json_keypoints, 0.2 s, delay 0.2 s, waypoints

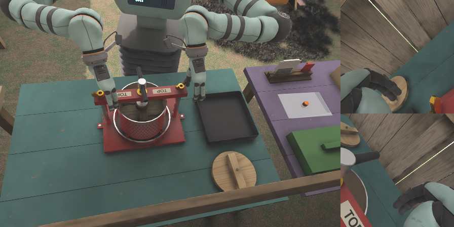R 556 -76 221, 1 0 -100, 90 43 1, 48, tips 10 10 105, 18 71 105, 4 71 105. L 498 170 219, 0 0 -100, -92 -38 0, 49, tips 15 -10 105, 18 -71 105, 4 -72 105. Base. Camera 931 62 775, -52 6 -85, -5 99 10
{"right": {"points": [555.2, -76.3, 340.6, 525.3, -91.1, 220.4, 586.9, -61.5, 220.8], "thumb": [10.3, 10.3, 104.8], "index": [17.6, 71.4, 105.2], "middle": [3.6, 71.2, 105.4]}, "left": {"points": [497.4, 170.1, 338.7, 465.7, 156.3, 218.7, 529.5, 182.9, 218.7], "thumb": [14.7, -9.6, 104.8], "index": [17.7, -71.2, 105.3], "middle": [3.5, -71.6, 105.3]}, "base": [0.0, 0.0, 0.000]}

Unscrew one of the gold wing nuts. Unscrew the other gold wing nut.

{"right": {"points": [553.2, -122.0, 340.6, 521.3, -137.0, 220.5, 585.1, -105.9, 220.7], "thumb": [13.8, 7.1, 104.8], "middle": [3.5, 71.3, 105.3]}, "left": {"points": [494.2, 124.5, 338.7, 461.9, 110.9, 218.6, 527.6, 138.0, 218.9], "thumb": [11.7, -7.6, 104.8], "middle": [3.5, -71.5, 105.3]}, "base": [-0.1, 0.2, 0.000]}
